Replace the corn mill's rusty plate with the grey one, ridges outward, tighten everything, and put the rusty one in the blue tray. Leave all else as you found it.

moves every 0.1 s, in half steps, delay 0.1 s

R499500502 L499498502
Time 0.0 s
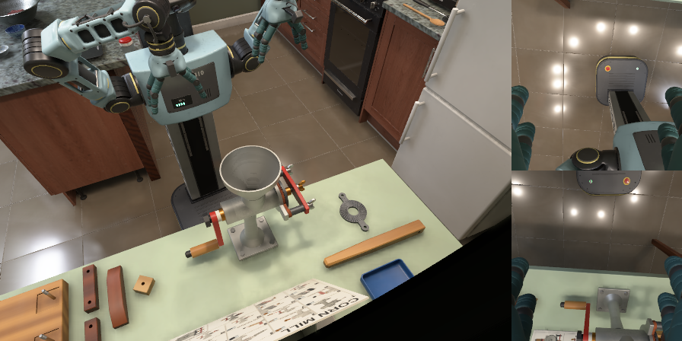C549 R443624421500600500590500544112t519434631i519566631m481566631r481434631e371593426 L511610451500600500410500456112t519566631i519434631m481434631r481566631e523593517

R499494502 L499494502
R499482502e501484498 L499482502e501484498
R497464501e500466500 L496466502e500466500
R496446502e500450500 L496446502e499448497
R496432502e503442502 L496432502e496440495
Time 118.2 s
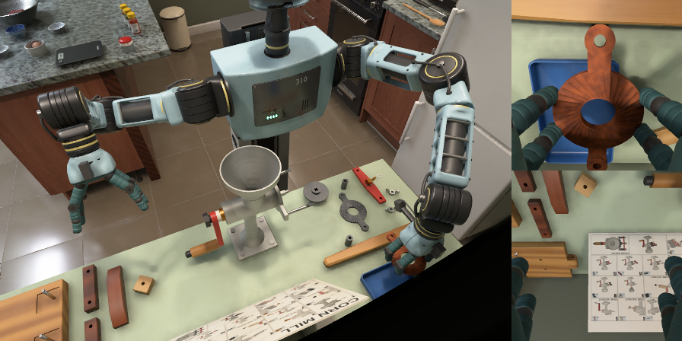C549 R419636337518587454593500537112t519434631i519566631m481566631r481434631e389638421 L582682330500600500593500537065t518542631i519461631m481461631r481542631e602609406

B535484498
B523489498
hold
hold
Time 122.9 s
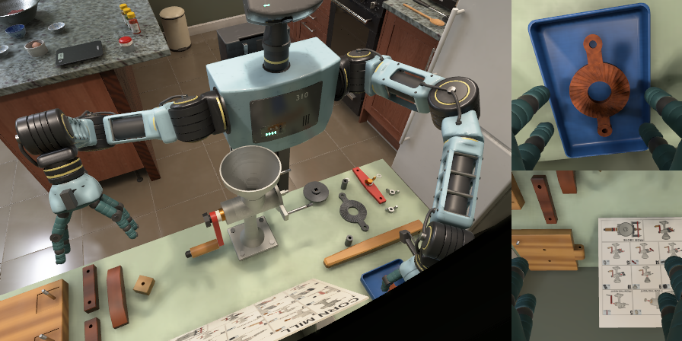C549 R417636324518587454593500537112t519434631i519566631m481566631r481434631e388638405 L579689318500600499598500517081t518549631i519452631m481451631r481549631e602612388

L480488542502614500500
L479488544502614500500
L479488544500614500500e519490517
L479490544500614500500e519492517
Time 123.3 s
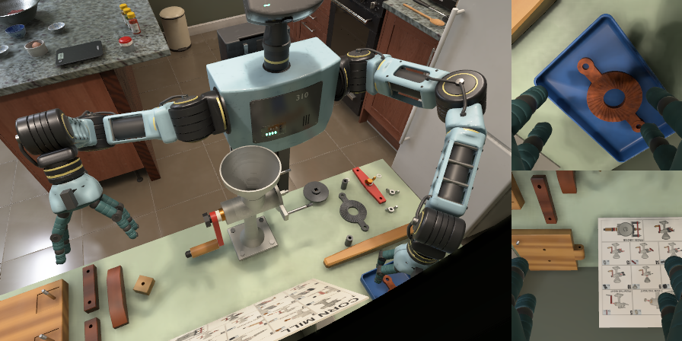C549 R417636324518587454593500537112t519434631i519566631m481566631r481434631e388638405 L576687324500600500591500460083t518550631i519450631m481450631r481550631e606611391

L479490544500616500500e517492516
L480490542502616500500
L480490542502616500500
L480490542502616500500
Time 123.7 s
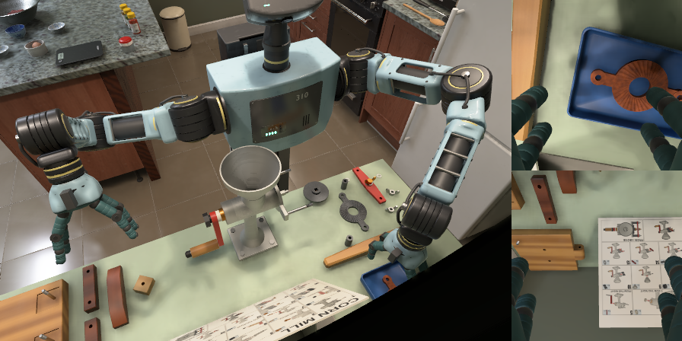C549 R417636324518587454593500537112t519434631i519566631m481566631r481434631e388638405 L573685330500600500551500414083t518550631i519450631m481450631r481550631e609610394

L479490544500616500500
L479490544500616500500
L479490544500614500500
L480490542502614500500e511496513
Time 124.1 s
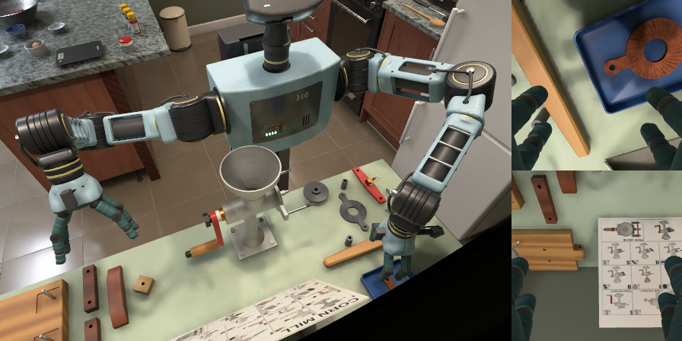C549 R417636324518587454593500537112t519434631i519566631m481566631r481434631e388638405 L569684336500600500491500400083t518550631i519450631m481450631r481550631e612610397

L480490542502614500500
L480490542502614500500
L480490540500610500500
L483492535500594500500
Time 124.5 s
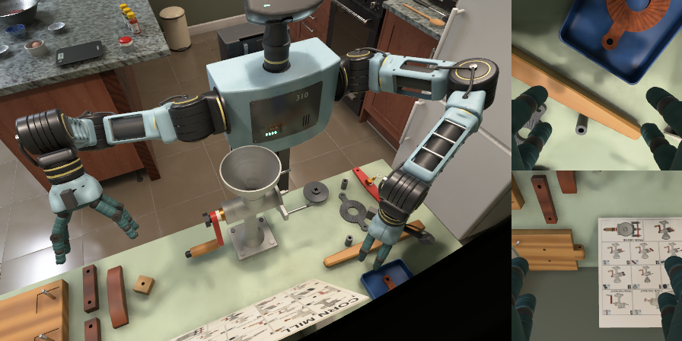C549 R417636324518587454593500537112t519434631i519566631m481566631r481434631e388638405 L566682343501600500435501424083t518550631i519450631m481450631r481550631e614609399

L487494528500574500500
L493496519502546500500
hold
hold
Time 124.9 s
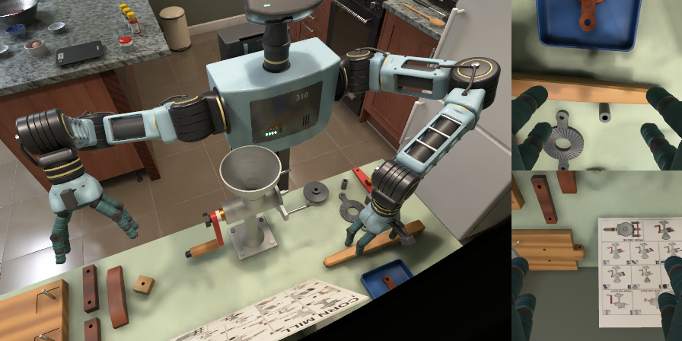C549 R417636324518587454593500537112t519434631i519566631m481566631r481434631e388638405 L563681347501600500408501460083t518550631i519450631m481450631r481550631e615610401

hold
hold
hold
B496502500
B486506500
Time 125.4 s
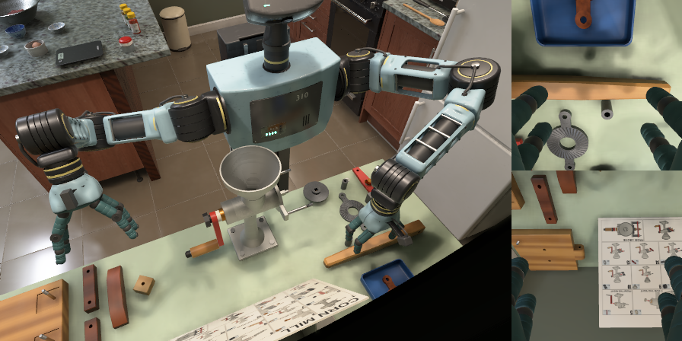C549 R417636324518587454593500537112t519434631i519566631m481566631r481434631e388638405 L563681348501600501407501464083t518550631i519450631m481450631r481550631e615610401

B471512501
B458517501
B449521501
B446522501
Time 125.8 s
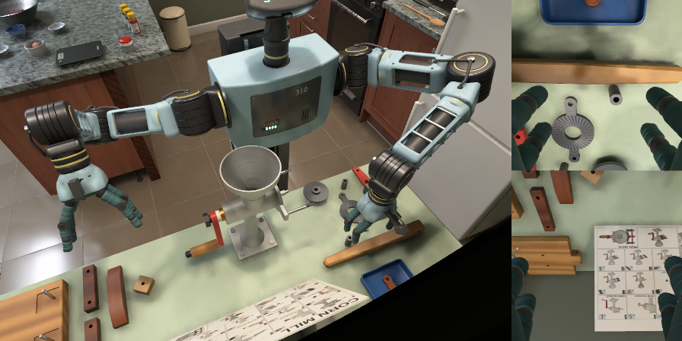C549 R418636334518587454593500537112t519434631i519566631m481566631r481434631e388638416 L564681358501600501407501463083t518550631i519450631m481450631r481550631e616610412

B450521501
B460517501
L502504492500500500500 B474511501
B488505500
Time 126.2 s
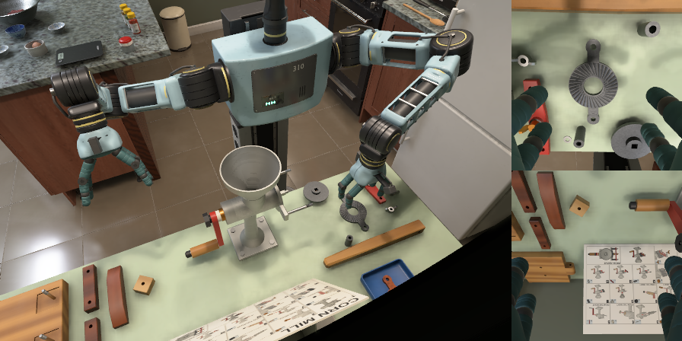C549 R418635358518586453593500537112t519434631i519566631m481566631r481434631e388638437 L564681382501600500407501463083t518550631i519450631m481450631r481550631e616610434

hold
L499502494
hold
hold
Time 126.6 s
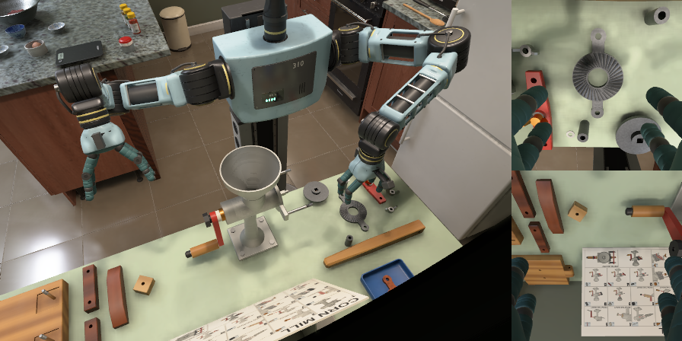C549 R418636360518587454593500537112t519434631i519566631m481566631r481434631e388638440 L564681383501600501407501463083t518550631i519450631m481450631r481550631e616610437

hold
hold
hold
hold
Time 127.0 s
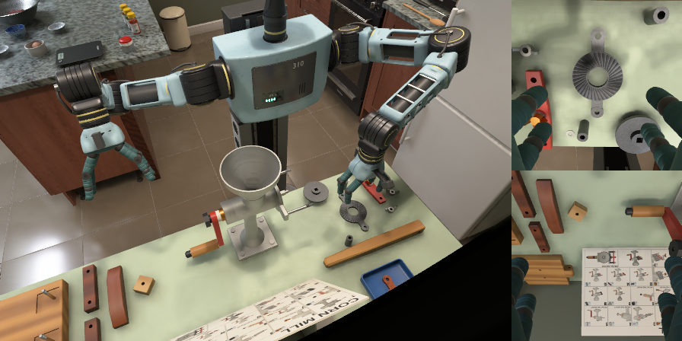C549 R418636360518587453593500537112t519434631i519566631m481566631r481434631e388638440 L564681384501600500407501463083t518550631i519450631m481450631r481550631e616610437

hold
hold
L501500504
L501512502
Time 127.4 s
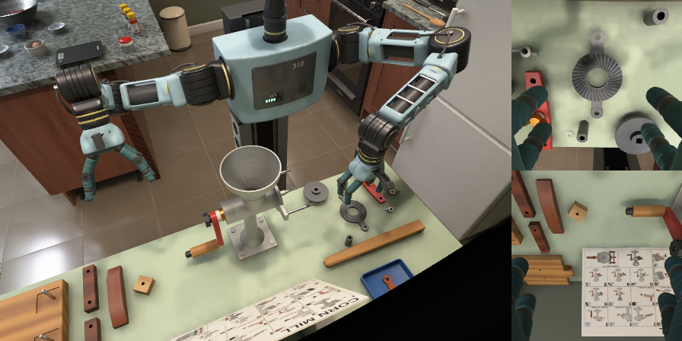C549 R418636360518587454593500537112t519434631i519566631m481566631r481434631e388638440 L564681384501600500407501463083t518550631i519450631m481450631r481550631e616610437

L500524502
L500540502500500502500
L499548504
L501546504
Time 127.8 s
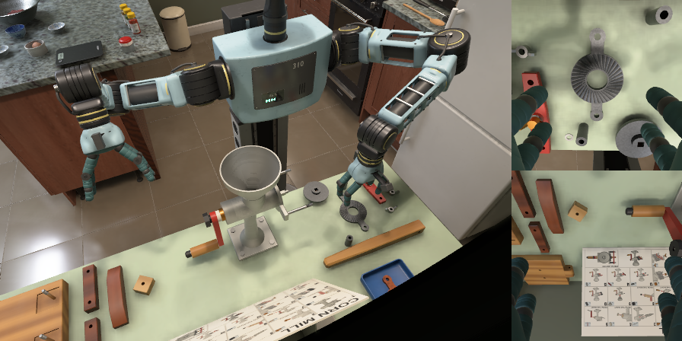C549 R418636360518587454593500537112t519434631i519566631m481566631r481434631e388638440 L564684384501600501407501463083t518550631i519450631m481450631r481550631e616611436

L501538504
L501524502
hold
hold
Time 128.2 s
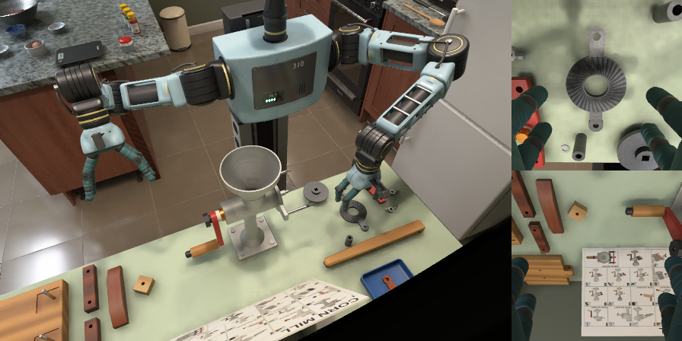C549 R418636360518587454593500537112t519434631i519566631m481566631r481434631e388638440 L564691384500600500407500463083t518550631i519450631m481450631r481550631e616614436

hold
hold
L501510502
L501524502
L501546502498502500500
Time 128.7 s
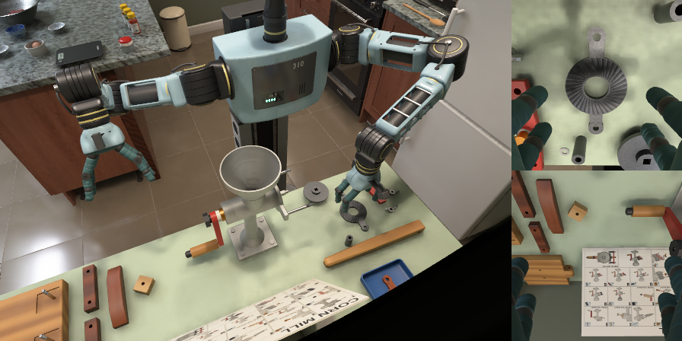C549 R418636360518587454593500537112t519434631i519566631m481566631r481434631e388638440 L564692384500600500407500463083t518550631i519450631m481450631r481550631e616615436

L503560503
L503566503
L501562504
L501548504
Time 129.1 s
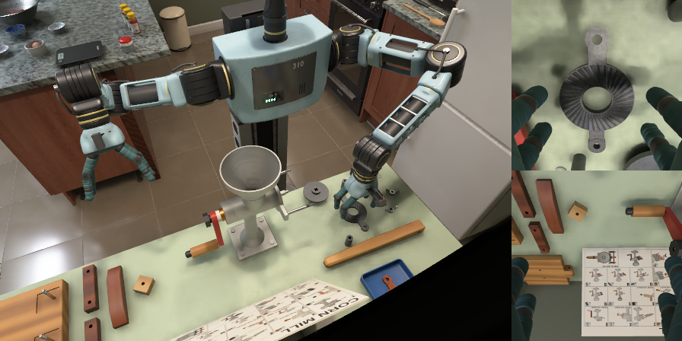C549 R418636360518587454593500537112t519434631i519566631m481566631r481434631e388638440 L564701384500600500407500464083t518550631i519450631m481450631r481550631e616618434

L499532504
L501516502
hold
hold
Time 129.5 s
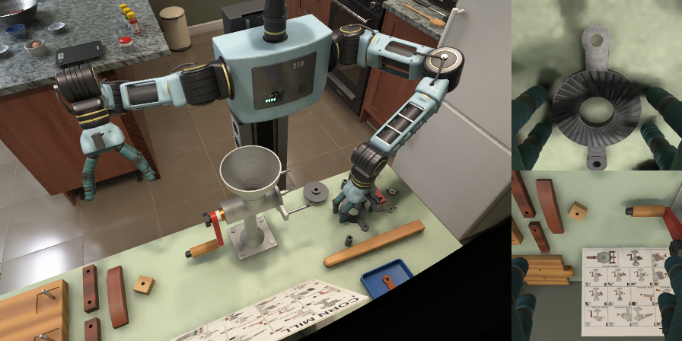C549 R418636360518587454593500537112t519434631i519566631m481566631r481434631e388638440 L564706384500600500407500464083t518550631i519450631m481450631r481550631e615621433

hold
L501506502
L501510502t500494500i500504500m500505500r500495500
hold
Lt500494500i500505500
Lt500494500i500505500m500506500r500494500
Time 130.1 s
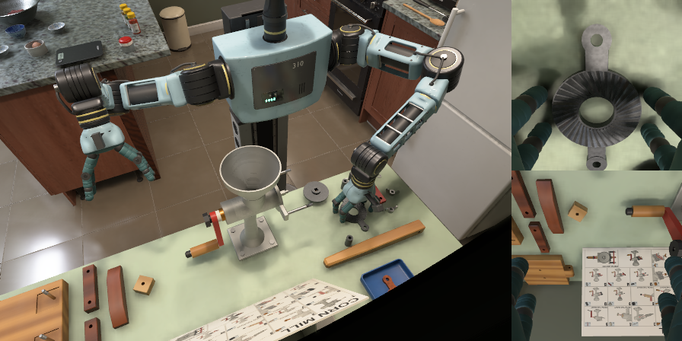C549 R418636360518587454593500537112t519434631i519566631m481566631r481434631e388638440 L564706384500600499407500464080t518546631i519451631m481450631r481549631e615622433

Lt500494500i500505500
Lt500494500i500506500m500506500r500494500
Lt500494501i500501501m500507501r500493501
Lt500494501
Lm500507501r500493501
hold
